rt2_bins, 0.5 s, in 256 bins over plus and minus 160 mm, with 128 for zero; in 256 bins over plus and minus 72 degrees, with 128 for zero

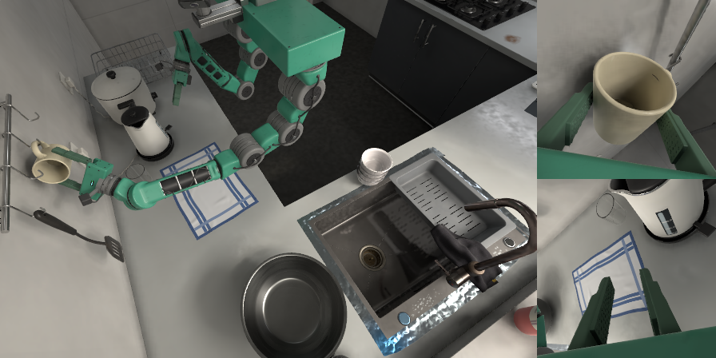R 387 -121 249, 56 32 -76, -5 -91 -42, 34. L 764 147 420, 65 -58 49, -69 -20 69, 77. Base. Camera 401 817 975, -21 -48 -85, -88 48 -6

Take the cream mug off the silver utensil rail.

0 128 128 128 128 128 128 171 128 128 131 128 128 128 108 128 128 128
